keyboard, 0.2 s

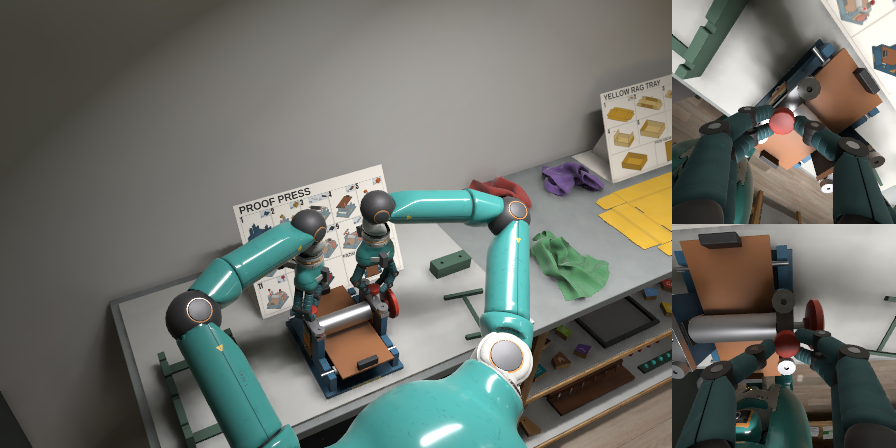R 83 999 1008, 0 100 1, 90 0 44, 19, tips 0 -17 145, 12 20 146, -12 18 146. L -58 999 942, 0 100 0, 38 0 92, 19, tips 0 18 144, 12 -18 146, -12 -18 146. Base. Camera 1177, 0 63 78, 100 0 0

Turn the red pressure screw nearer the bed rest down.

R> w1 e22 x15 L> d1 e23 x15
